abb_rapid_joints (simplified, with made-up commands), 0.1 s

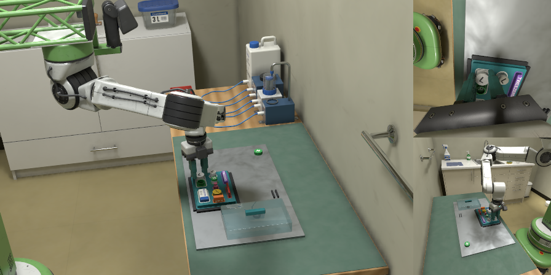R joints 41 91 -119 115 -102 64 -32, 672 72 849, 0 0 -100, 95 32 0, 29. Torso joints 435. Base. Camera 598 -1555 1861, 6 88 -47, 99 -10 -7
MoveAbsJ [40.9,91.1,-118.5,115.1,-102.0,63.9,-32.2], v10, fine, tool0;
g_MoveTo 29.2;
Set_torso [434.7];
Set_base [0.0,0.0,0.0];

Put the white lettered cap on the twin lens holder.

MoveAbsJ [42.3,88.0,-116.5,114.5,-103.7,67.0,-4.5], v150, fine, tool0;
g_MoveTo 24.3;
Set_torso [436.4];
